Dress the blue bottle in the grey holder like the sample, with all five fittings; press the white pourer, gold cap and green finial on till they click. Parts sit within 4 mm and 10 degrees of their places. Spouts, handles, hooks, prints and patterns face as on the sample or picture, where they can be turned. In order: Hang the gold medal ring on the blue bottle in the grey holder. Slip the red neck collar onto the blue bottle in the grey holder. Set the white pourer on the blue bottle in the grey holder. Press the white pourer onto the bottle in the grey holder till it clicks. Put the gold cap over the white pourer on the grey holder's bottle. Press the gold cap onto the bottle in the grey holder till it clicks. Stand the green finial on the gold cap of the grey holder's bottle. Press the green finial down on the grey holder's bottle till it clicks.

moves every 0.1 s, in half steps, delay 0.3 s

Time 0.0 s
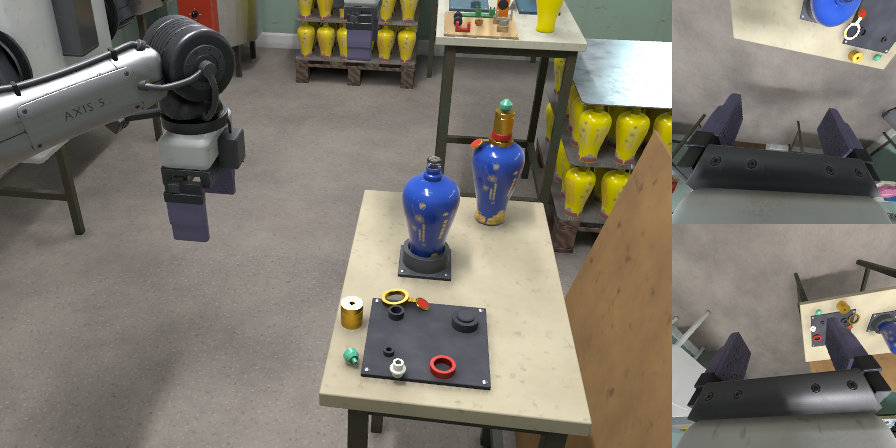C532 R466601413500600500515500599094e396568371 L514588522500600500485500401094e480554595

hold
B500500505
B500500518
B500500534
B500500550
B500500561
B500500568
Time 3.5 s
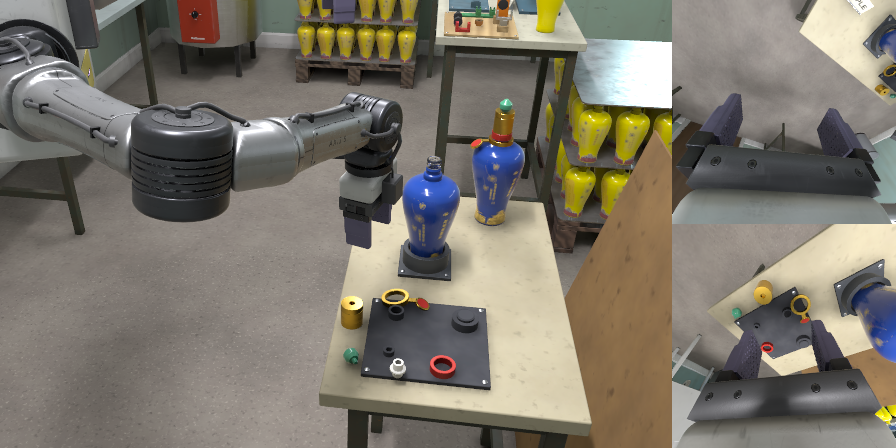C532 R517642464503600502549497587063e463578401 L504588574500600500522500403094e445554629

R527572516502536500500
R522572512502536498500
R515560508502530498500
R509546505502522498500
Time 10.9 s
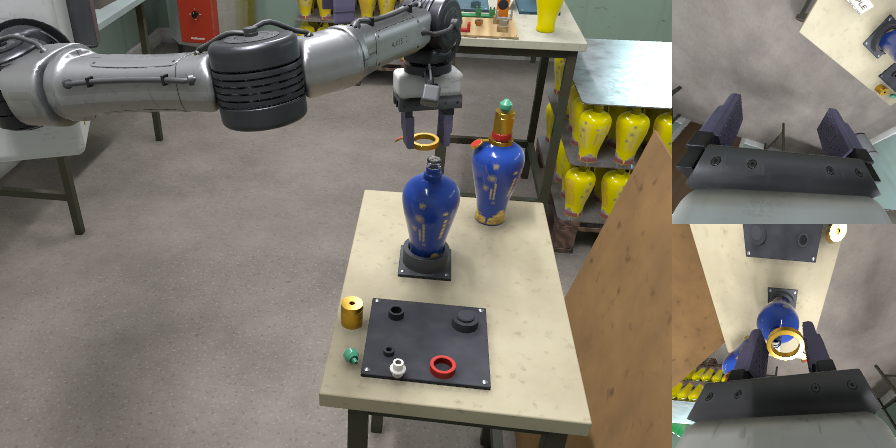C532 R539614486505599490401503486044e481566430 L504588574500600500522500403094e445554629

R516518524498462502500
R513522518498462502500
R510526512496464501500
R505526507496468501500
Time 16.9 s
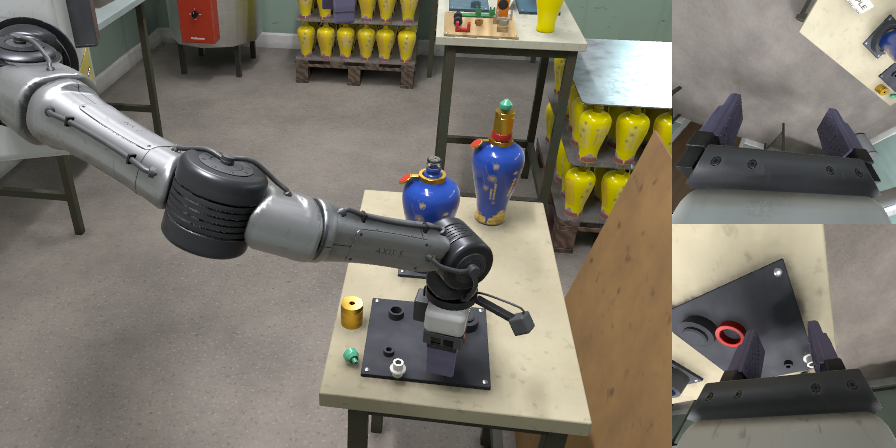C532 R542671428500600500468500405055e469595408 L504588574500600500522500403094e445553629

R510490545500488500500e517492519
R512490561500482500500e525492528
R511500555500480500500
R506510537500484502500
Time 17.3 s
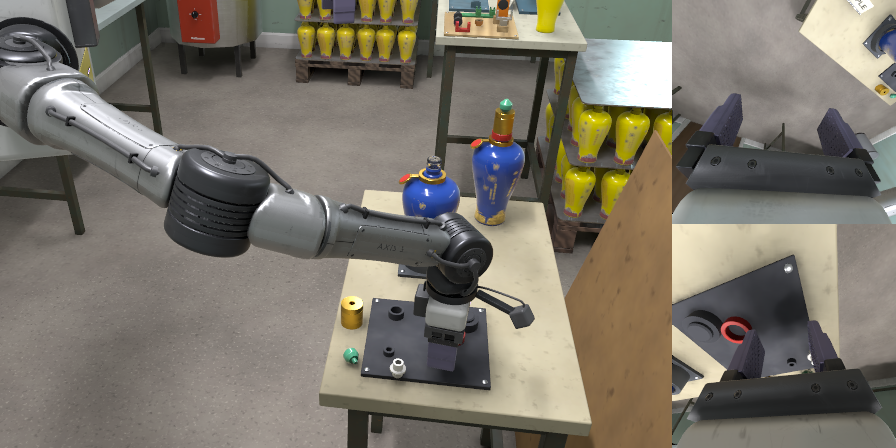C532 R543671431500600500472500404051e470595409 L504588574500600500522500403094e445553629

R501512518500490502500
R499506506
R500502500
hold
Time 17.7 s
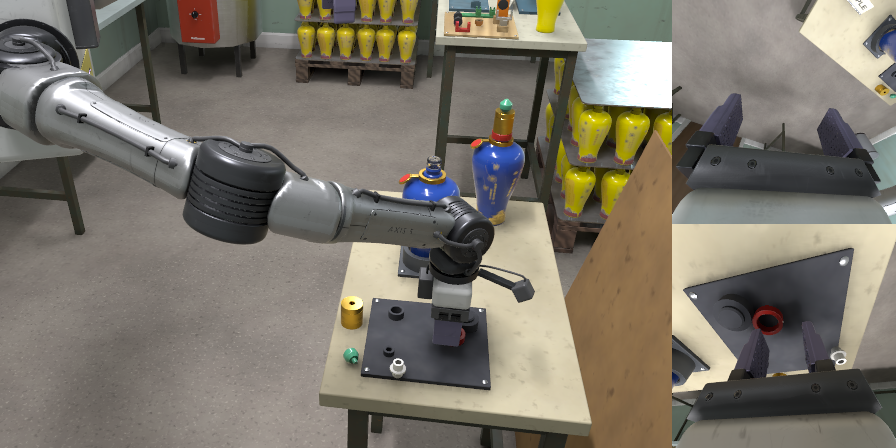C532 R545671442499600500484500401043e474594415 L504588574500600500522500403094e445554629

hold
hold
R500500502500492500508
R503502504500484498500
R503504506500476498500
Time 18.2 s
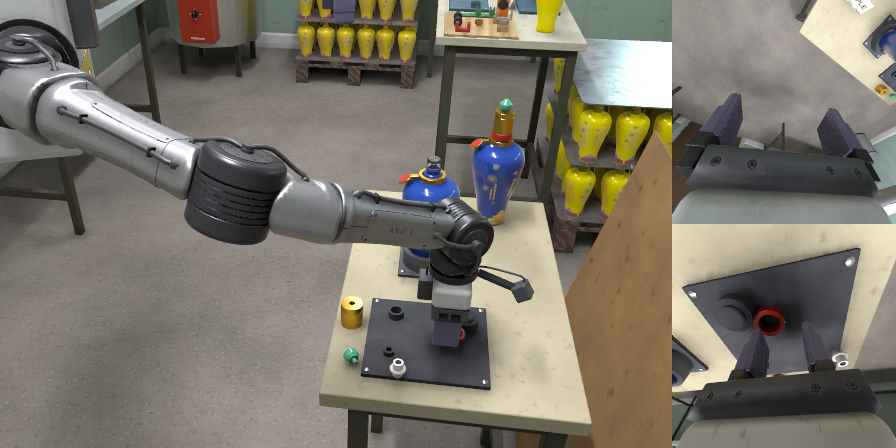C532 R545672442499600500485500401043e474595415 L504588574500600500522500403094e445554629

R501504506500470500500
R501504506500468500500
R503504504500468500500
R503506504500468500500
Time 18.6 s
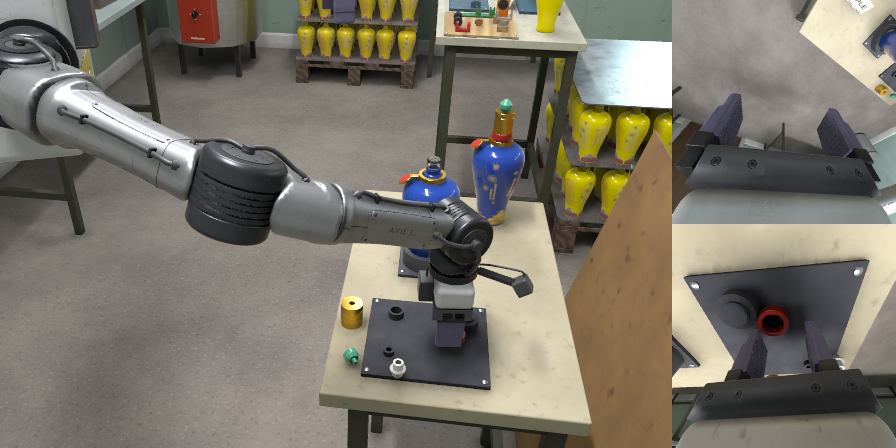C532 R545672443500600500499500400052e474595416 L504588574500600500522500403094e445554629

R501508504500470500500
R501518504500480500500
R500524502500492500480
R500520502
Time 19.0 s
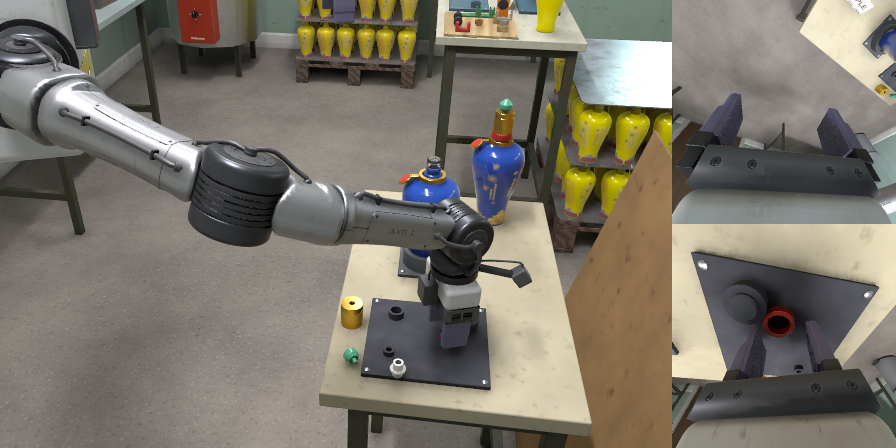C532 R546673444500600500522500403051e475597417 L504588574500600500522500403094e445554629

hold
R502502500
hold
hold
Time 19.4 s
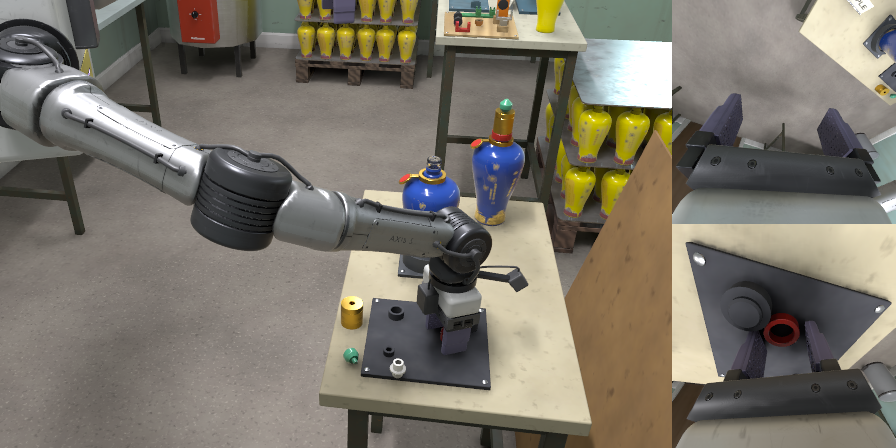C532 R546677444500600500528500404045e475599418 L504588574500600500522500403094e445554629

hold
R500500500500500500494
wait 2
R498486498e499486494
R496468499e496476487
R494440503500506500500e492464479
R492418512500512500500e490456475
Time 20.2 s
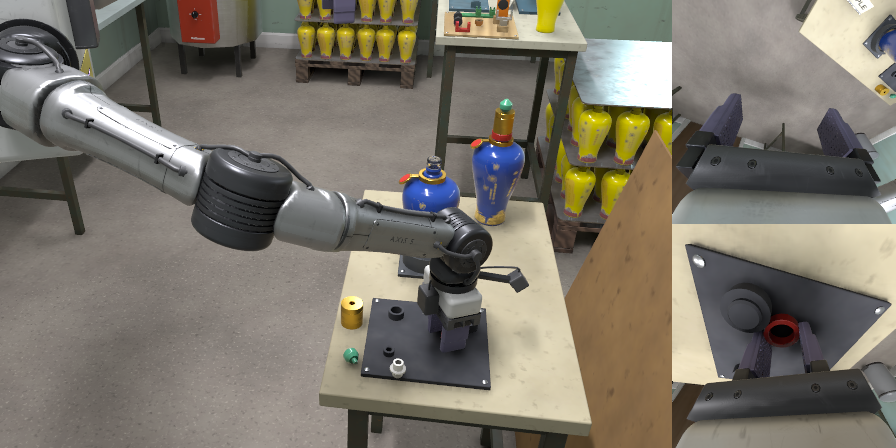C532 R546677444500600500528500404037e475599418 L504588574500600500522500403094e445554629

R492404526500516500500e493450481
R495400541500518500500
R497400553500518502500
R496402560500518502500
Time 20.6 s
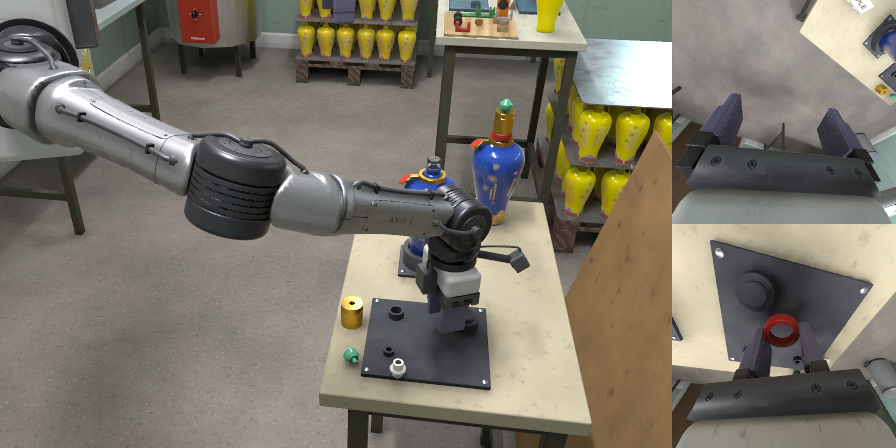C532 R545666445501600500524500403036e474592414 L504588574500600500522500403094e445554629

R497408567500520500500
R496414574500520500500e514460526
R494422584500520500500e520460537
R494430588500520500500e521464543
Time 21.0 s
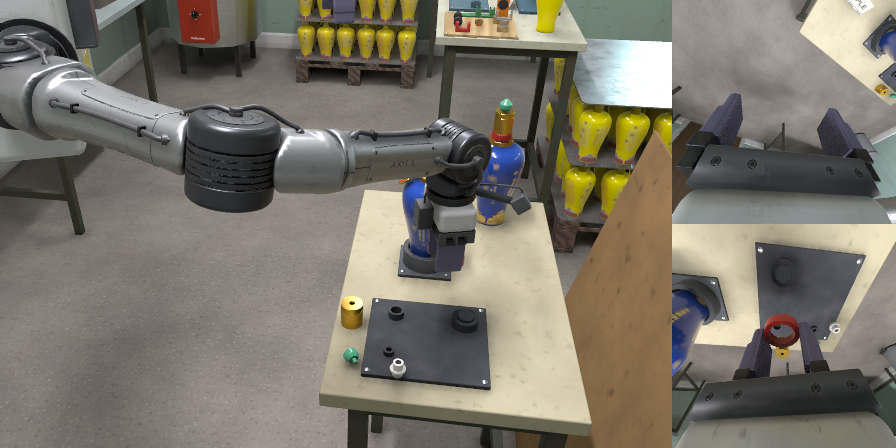C532 R544644455500600500511500401036e474583414 L504588574500600500522500403094e445554629

R493440594500518502500e523470551
R494446600500518500500e526472560
R495460602500518500500e527480566
R494476598500518500500e523486565
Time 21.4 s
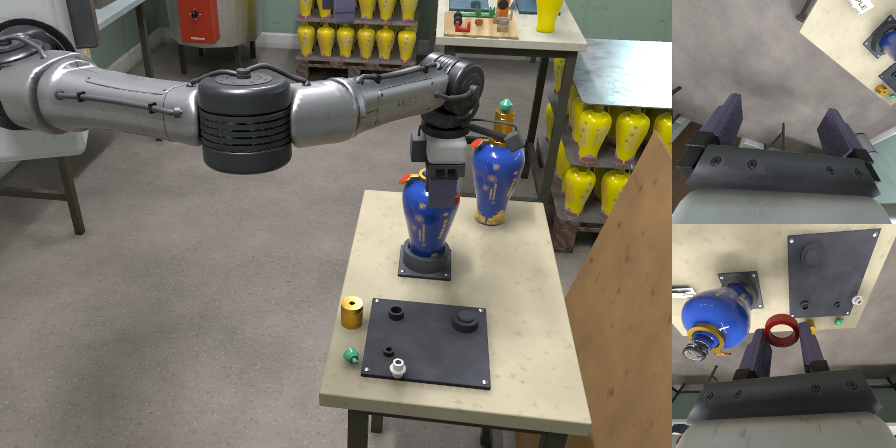C532 R542627472501600500496500400036e478575422 L504588574500600500522500403094e445554629

R495506568500516500500e516500546
R497530533500512500500e510512525
R499528508
R500514500502502500500
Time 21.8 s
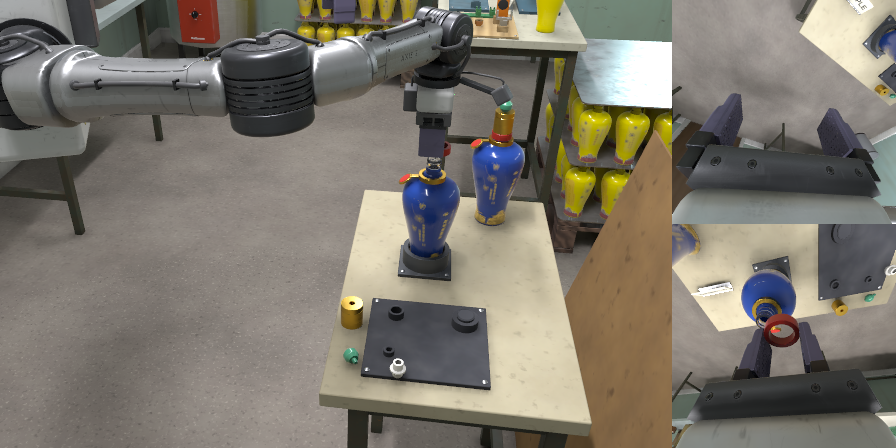C532 R541618494500600500482500402036e484570435 L504588574500600500522500403094e445554629

hold
hold
hold
R502506500
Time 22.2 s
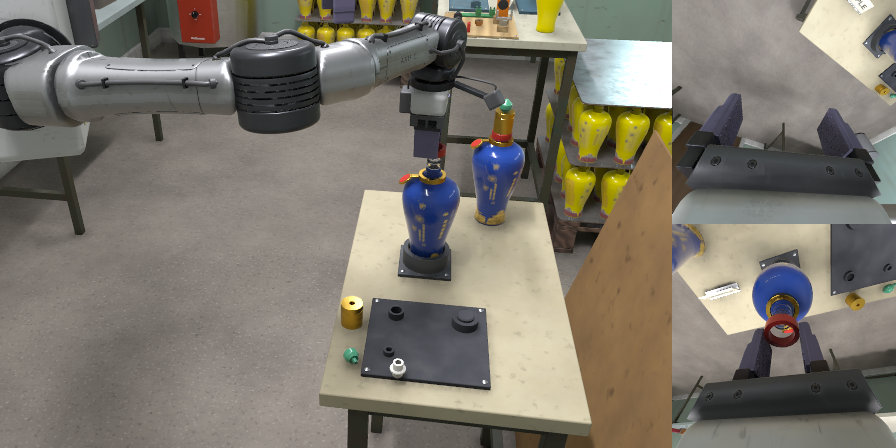C532 R541623498500600500477500403036e485572438 L504588574500600500522500403094e445554629

R502516498
R502524500
R500528500
R500532500
R500532500
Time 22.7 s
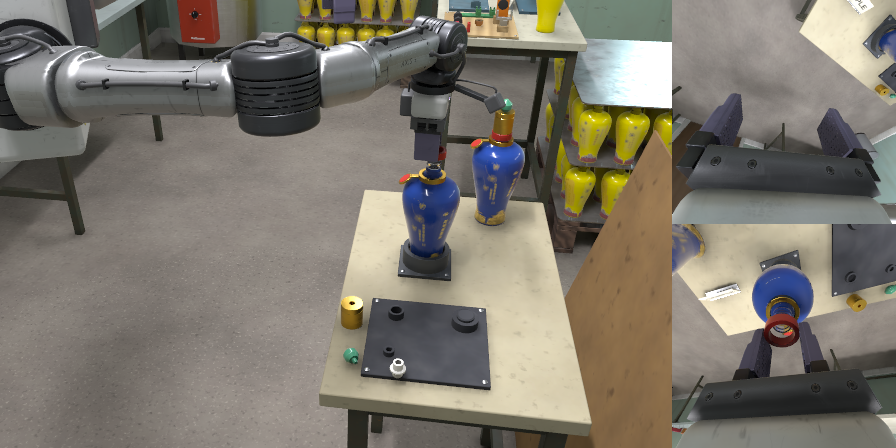C532 R541624498501600500477500403036e485573438 L504588574500600500522500403094e445554629

R500522500
R500510500
hold
hold
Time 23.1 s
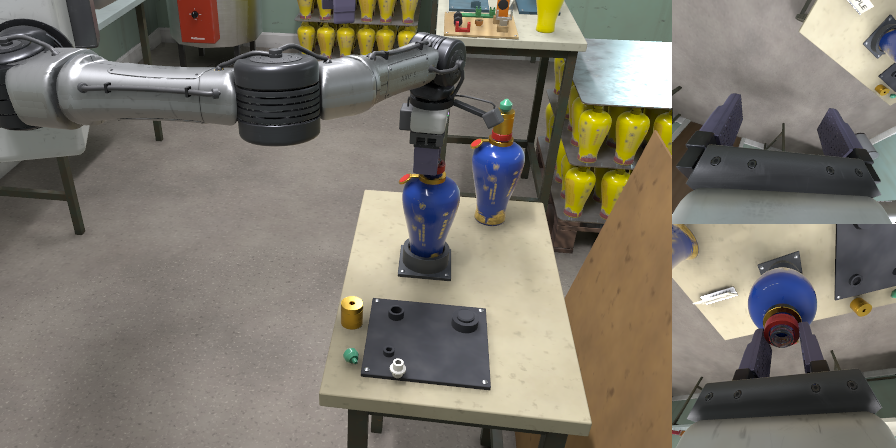C532 R541631498500600500477500403036e485576438 L504588574500600500522500403094e445554629

R500502500498500500511
hold
hold
hold
hold
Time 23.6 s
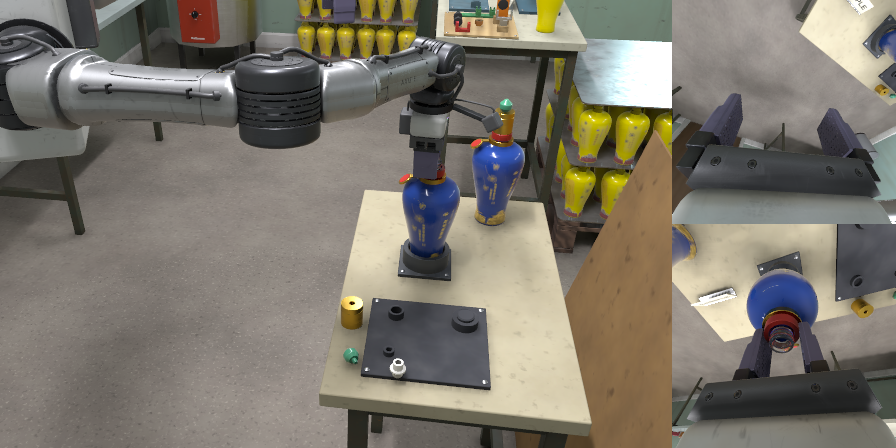C532 R541632498500600500477500403036e486577438 L504588574500600500522500403094e445554629

R500500500
R500492500
R500480500
R499458494502502500500
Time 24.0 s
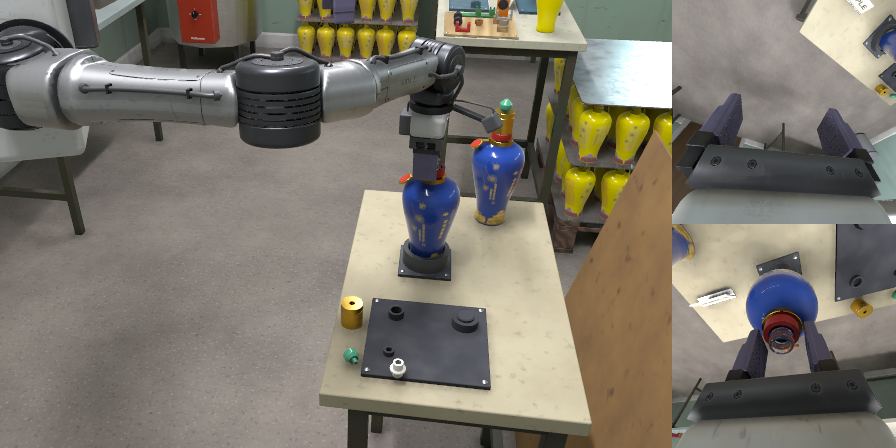C532 R541632498500600499477499403047e486577439 L504588574500600500522500403094e445554629

R496436487500506500500e491464485
R491446459500510500485e484466464
R486484425500514500500
R479524398500516500500
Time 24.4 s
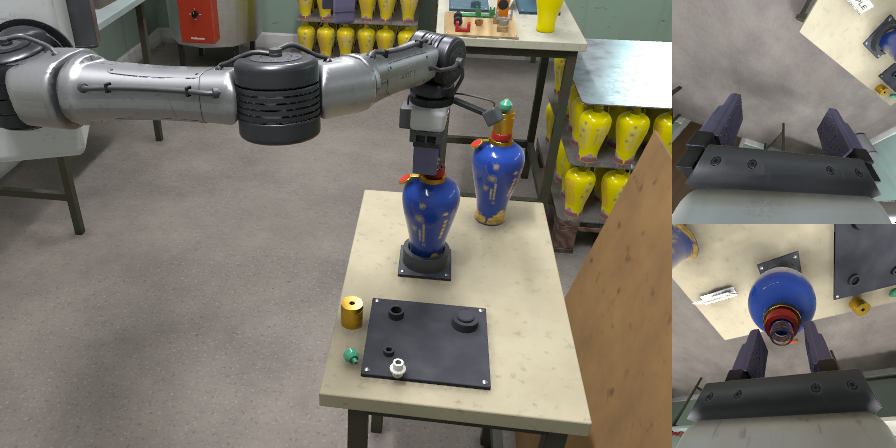C532 R541628498500600500476500403047e485575438 L504588574500600500522500403094e445554629

R476538392500514500500
R477544396500514502500
R479548400500514502500e458516430
R480552404500514500500
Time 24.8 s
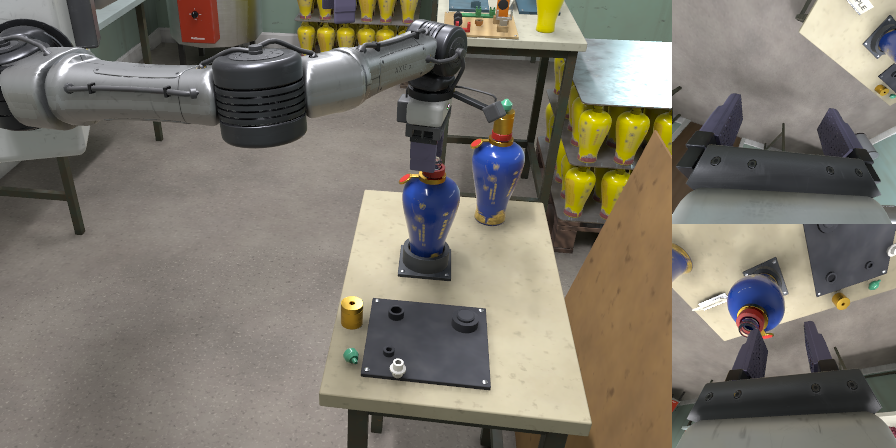C532 R538623483501600500467500406045e480572426 L504588574500600500522500403094e445554629

R480556404500514500500
R480562406500516500500
R481564408500516500500
R481566412498514500500
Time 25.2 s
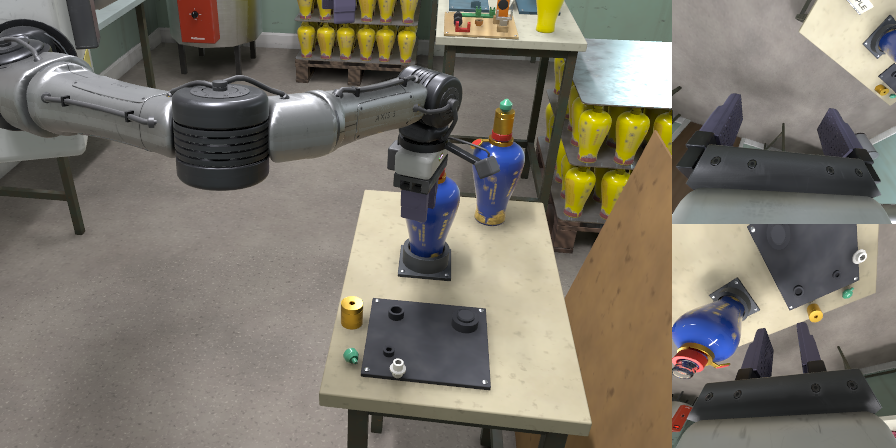C532 R534633462501600500458500409032e471576410 L504588574500600500522500403094e445554629

R481570412498514502500
R482572418500514500500e469516471
R486576425500514500500
R489570445500512500500
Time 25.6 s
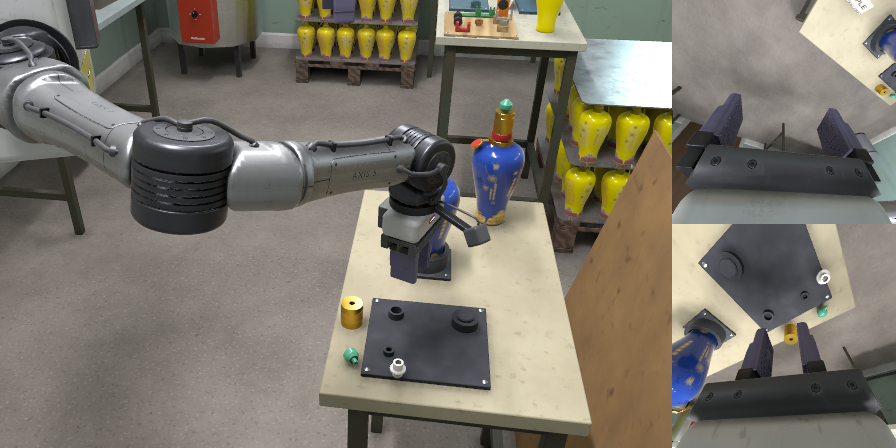C532 R529647442500600500448500415032e462582399 L504588574500600500522500403094e445554629

R493562469500510500500
R498542490
R500520498500502500500
R502504502
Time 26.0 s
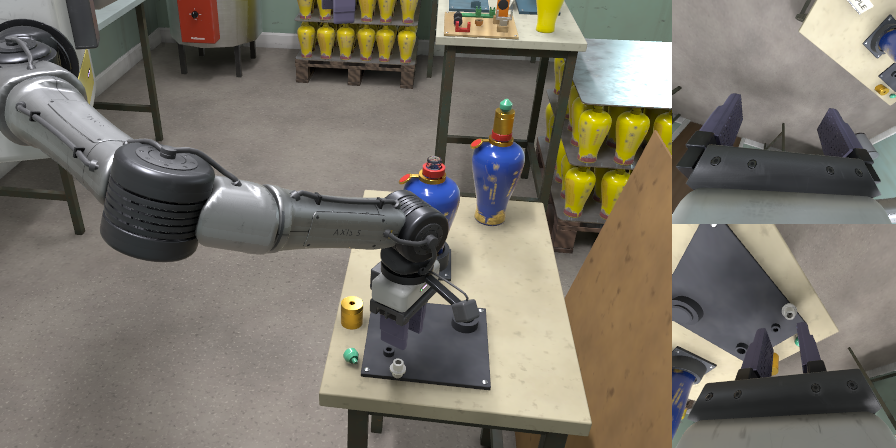C532 R526662427499600500440500420032e457587395 L504588574500600500522500403094e445554629

R500500500
R500500500
hold
hold
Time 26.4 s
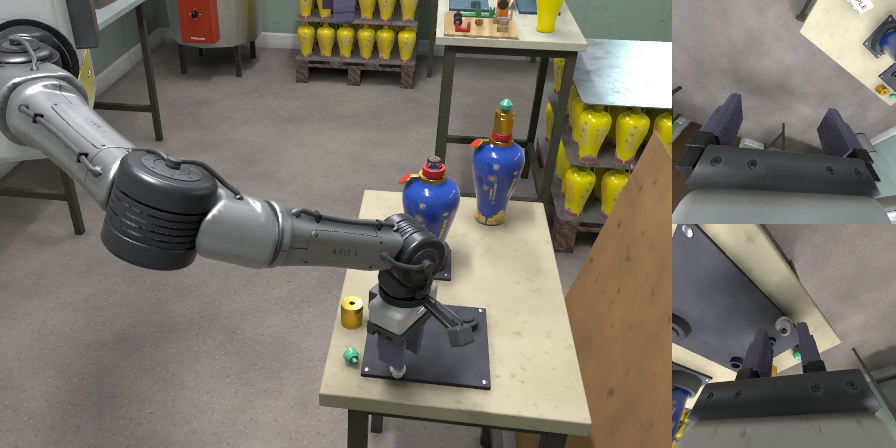C532 R526668425500600500438500422032e457589395 L504588574500600500522500403094e445554629

R500508500
R498516500
R498524500
R500526500500500498477
R500520500
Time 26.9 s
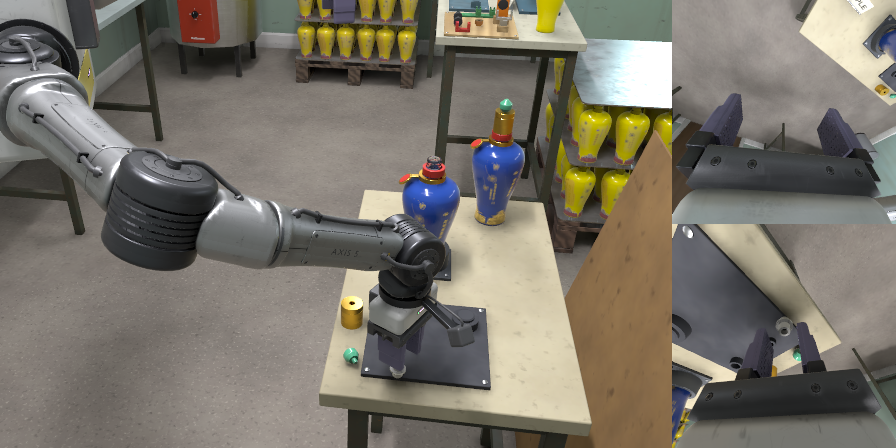C532 R526669425500600500438500422032e457589395 L504588574500600500522500403094e445554629

R500508500
hold
hold
hold
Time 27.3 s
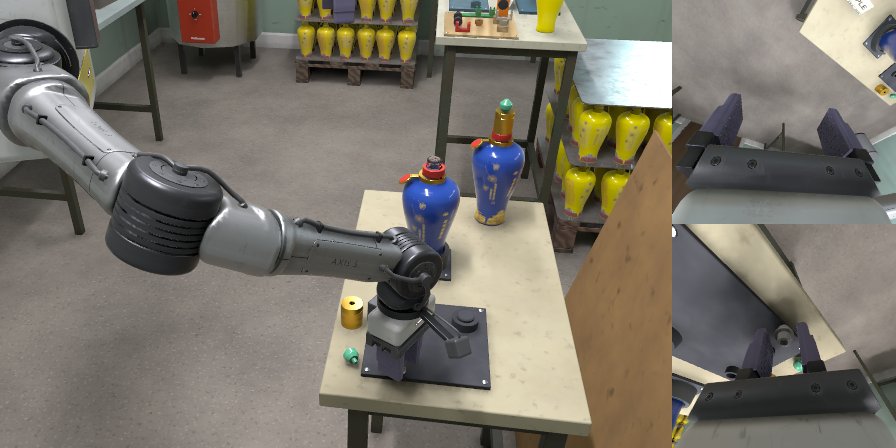C532 R526674425500600500438500422032e458591396 L504588574500600500522500403094e445554629

hold
hold
R500500500500500500495
hold
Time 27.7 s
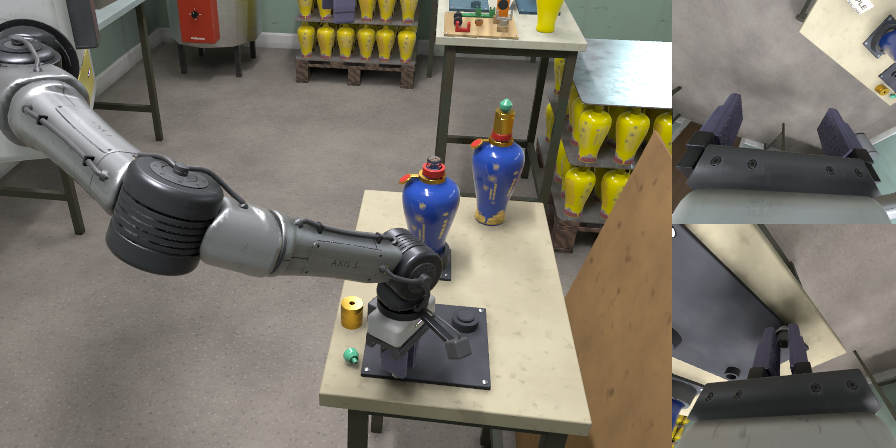C532 R526674425500600500438500422014e458591396 L504588574500600500522500403094e445554629

hold
R500488500500502500500
R501472504500504500500
R505448515500510500500
R510432533500516502500
R516428558500522502500e516472513
R521432578500524500500e531472527
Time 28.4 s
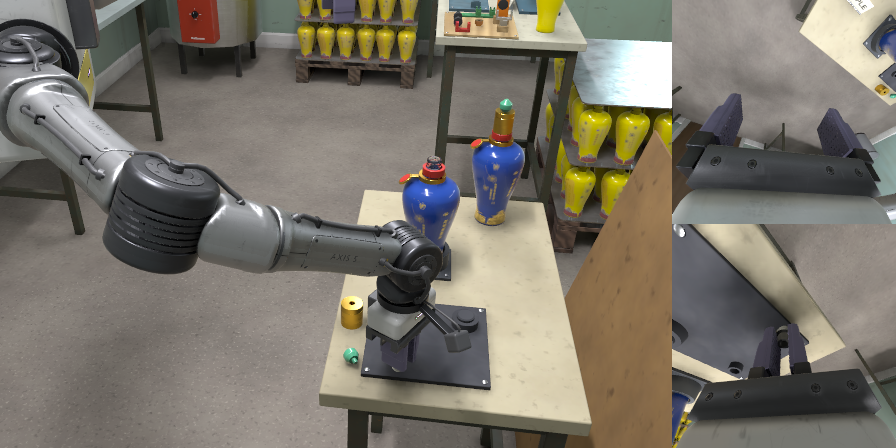C532 R526670426500600500436500423014e458590396 L504588574500600500522500403094e445554629

R522436585498524500500e536476535
R523438587500524500500e541476538
R521438588500524500500
R520436586500522500500
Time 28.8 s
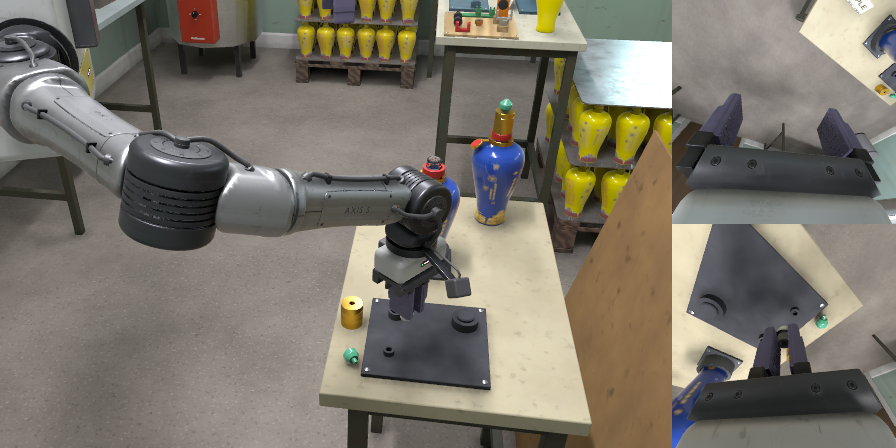C532 R529655439500600500424500435014e461585398 L504588574500600500522500403094e445553629

R523436587500522500500
R525438587500524500500
R523438587500524500500
R523438587500524500500e537468565
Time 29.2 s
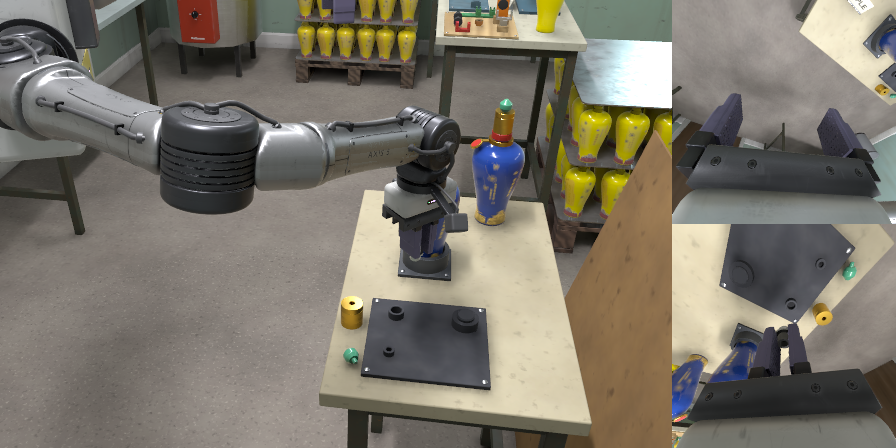C532 R534641457500600499414500449014e469580407 L504588574500600500522500403094e445554629

R523438587500524500500e534466567
R523438587502524500500e532466572
R522442585502524500500
R521452580500524500500
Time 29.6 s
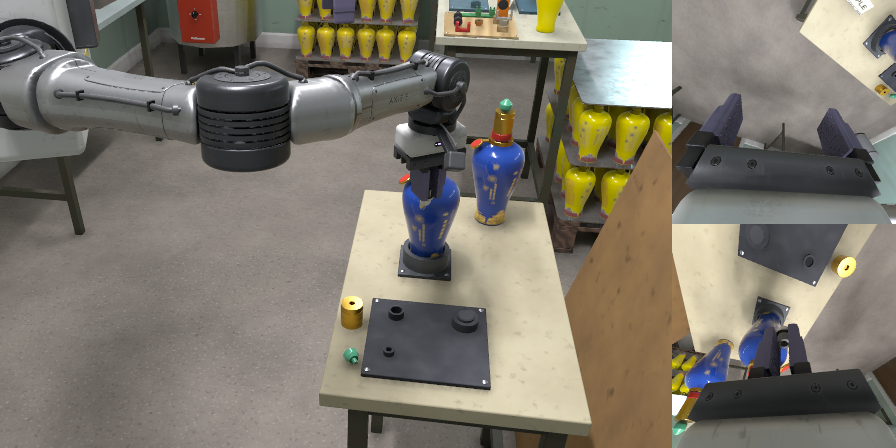C532 R539628476500600499406500465014e477575420 L504588574500600500522500403094e445554629

R514482560500522500500
R508512537500518498500
R504520513500510500500
R501510504500504500500
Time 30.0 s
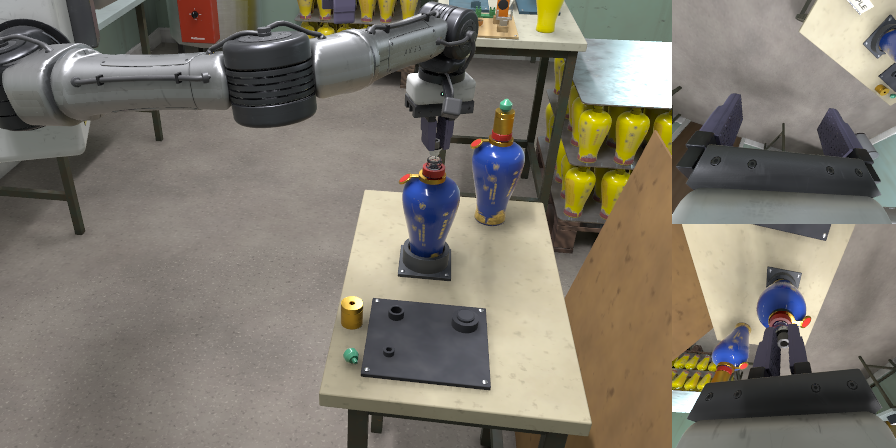C532 R543617494500600500402500482014e484569436 L504588574500600500522500403094e445554629

hold
hold
hold
hold
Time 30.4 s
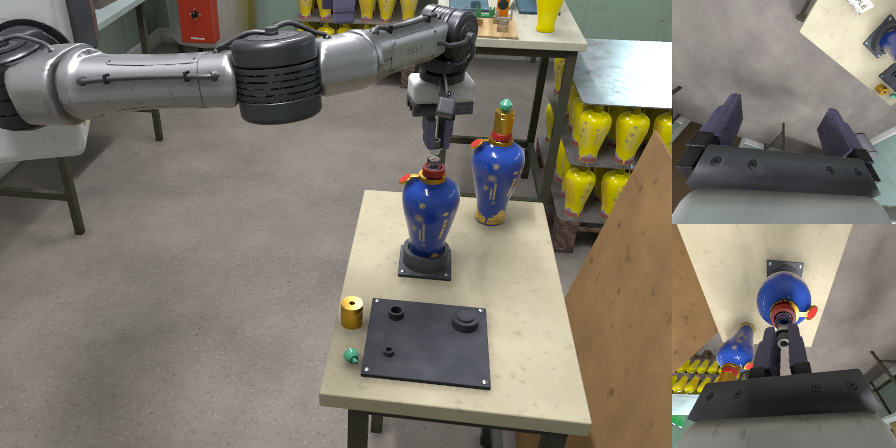C532 R544619497500600500401500489014e485570440 L504588574500600500522500403094e445554629

R500508500
R502516500
R500522500
R500522500
R500514500
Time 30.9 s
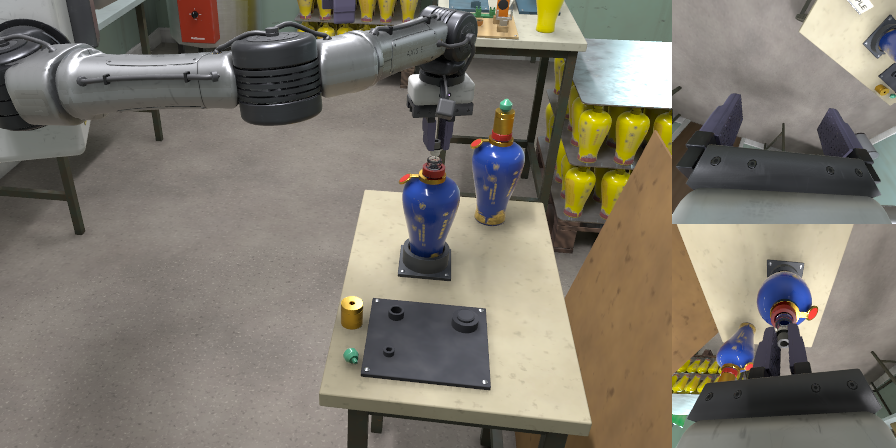C532 R544620497500600500401500489014e485570440 L504588574500600500522500403094e445554629

R500506500
hold
hold
hold
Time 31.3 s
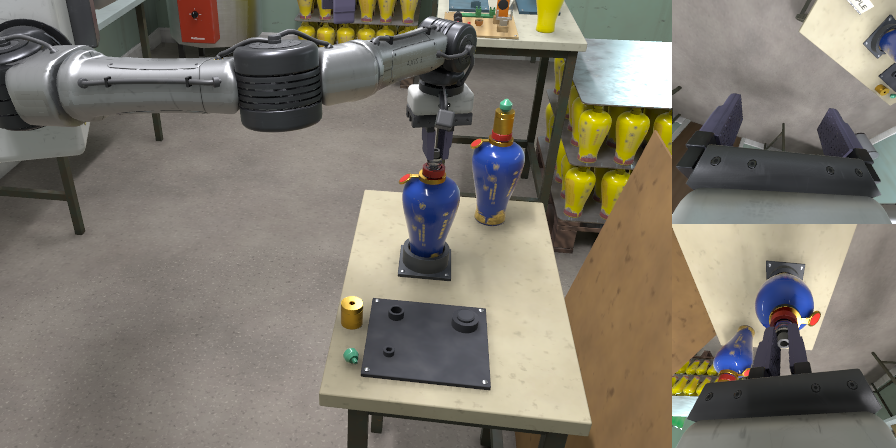C532 R544624497500600500401500489014e486572440 L504588574500600500522500403094e445554629

R500500500500500500510
R500500500500500500507
hold
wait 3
R500496500500500500509
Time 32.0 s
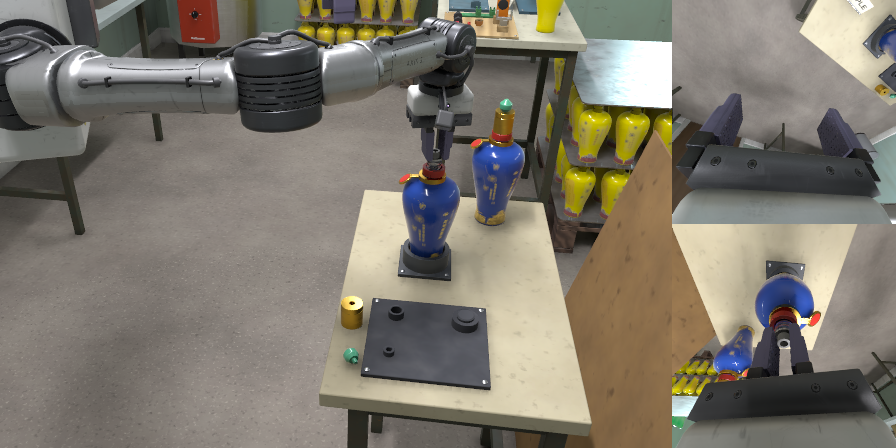C532 R544624497500600500401500489021e486572440 L504588574500600500522500403094e445554629

R500490500
R500486502
R500484502
R500486500
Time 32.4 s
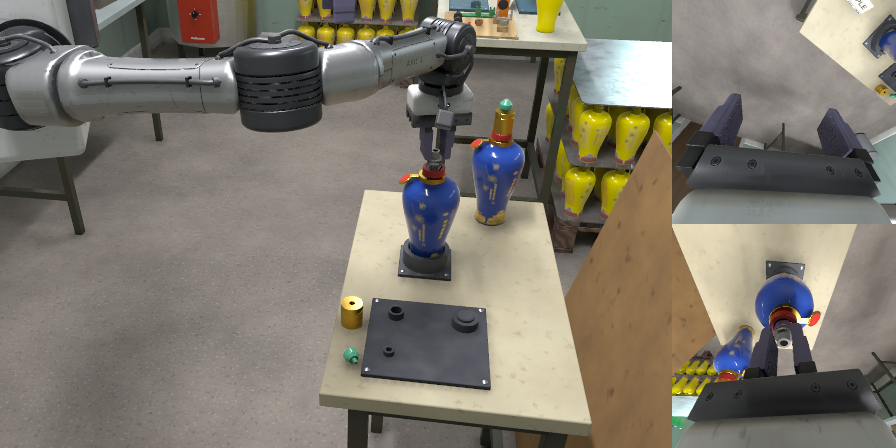C532 R544624497500600500401500489021e486572440 L504588574500600500522500403094e445554629

hold
R500500500
R500502500500500500470
hold
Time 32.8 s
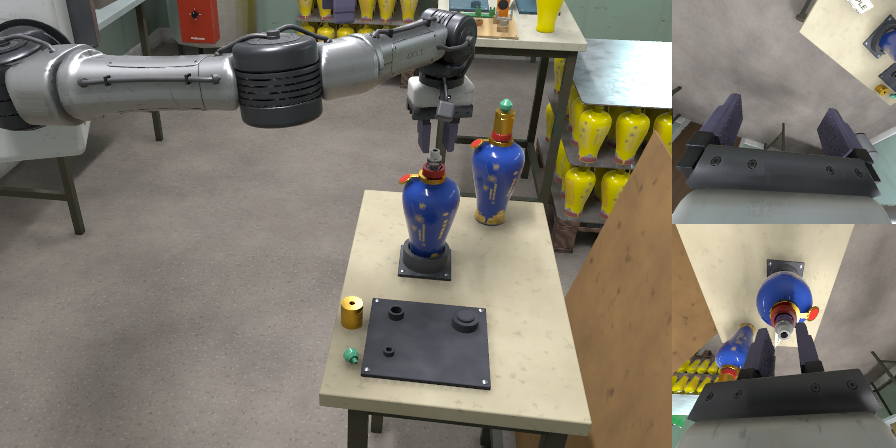C532 R544621497500600500401500489030e486571440 L504588574500600500522500403094e445554629

R500500500
hold
hold
hold
hold
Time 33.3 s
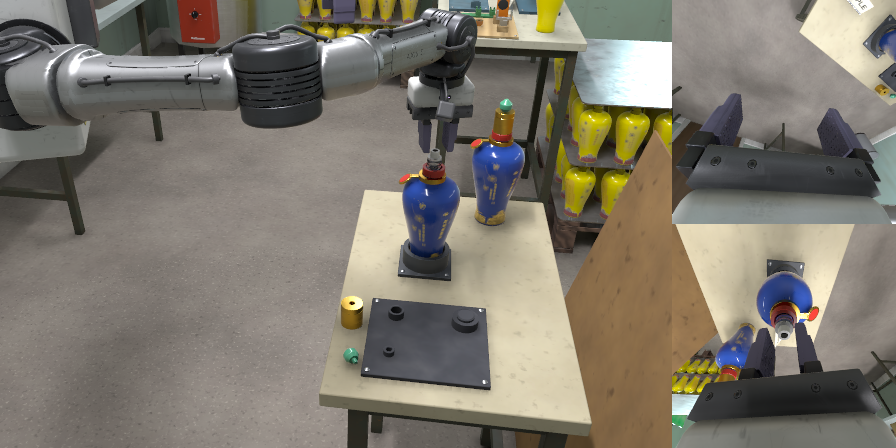C532 R544621497500600500401500489024e486571440 L504588574500600500522500403094e445554629

hold
hold
R500506500
R500512500
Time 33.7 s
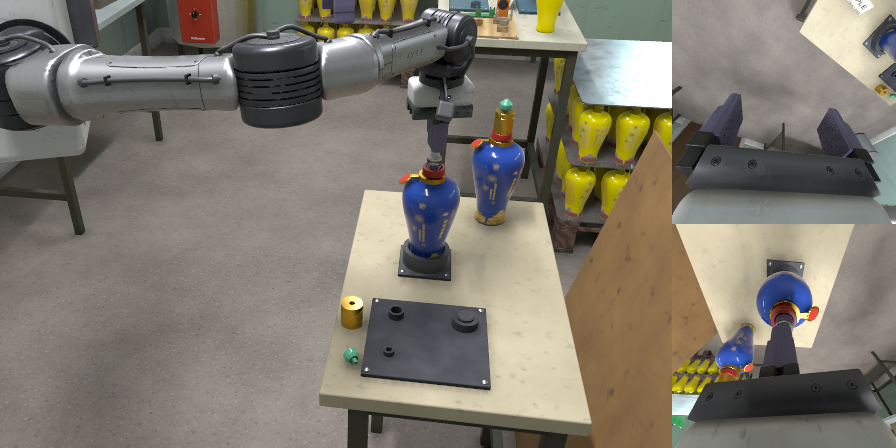C532 R544621497500600500401500489000e486571440 L504588574500600500522500403094e445554629

R500510500
R500504500
hold
hold
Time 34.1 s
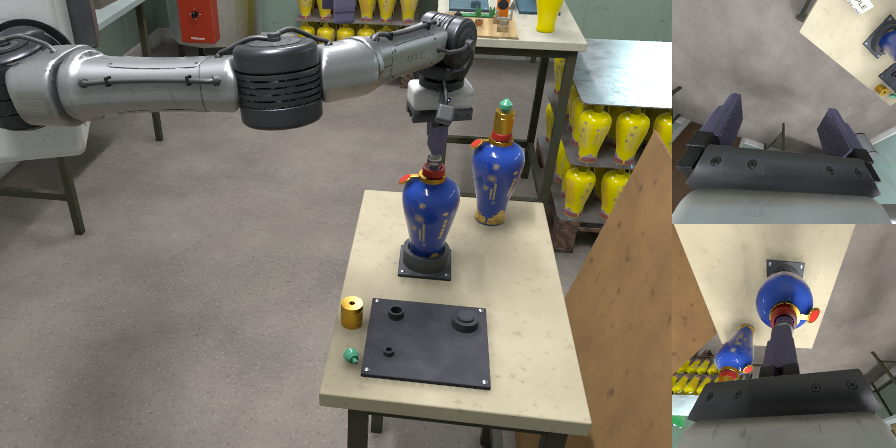C532 R544622497500600500401500489000e486572440 L504588574500600500522500403094e445554629

R496516499498500502500
R494528499
R489538498498500502500e499510496
R488544498
R488546498
hold
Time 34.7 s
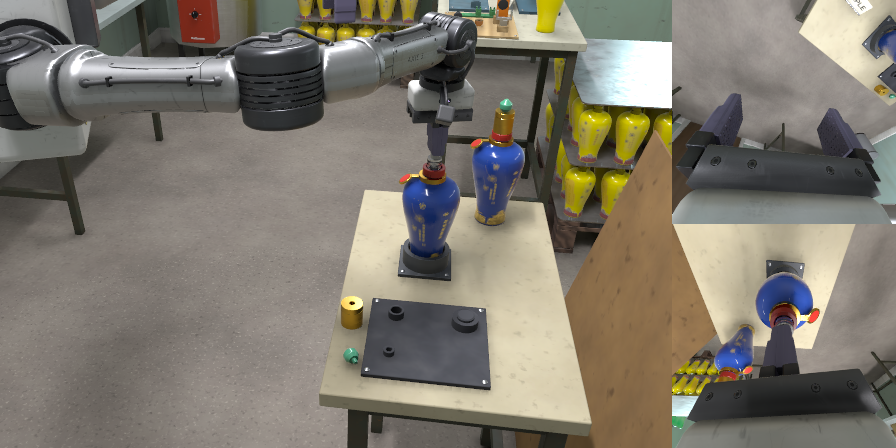C532 R544622497500600500401500489000e486572440 L505588574500600500522500403094e445554629

hold
R489534498
R494520499
R498492498499504504500
R499466494498510502540
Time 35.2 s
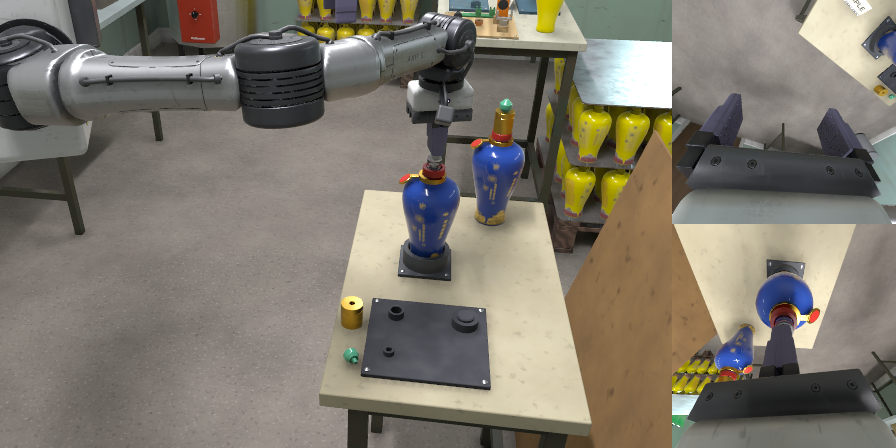C532 R544622497501600500401501489000e485571440 L505588574500600500522500403094e445554629

R486460476500520500540
R468478453500528500540e478480441
R448510434500532500540e468492418
R437532427500534500540
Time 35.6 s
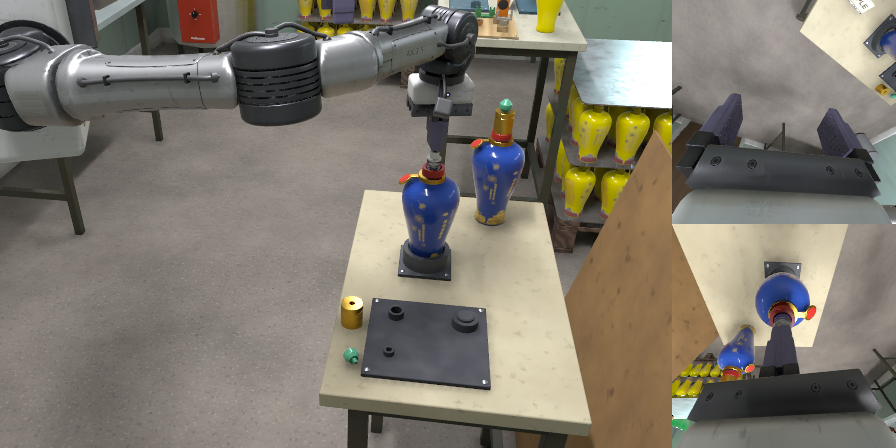C532 R543618496499600499400499494000e486570441 L504588574500600500522500403094e445554629

R435546428500534500540
R440550431500534500532
R444560434500534500500
R447568440500534500500
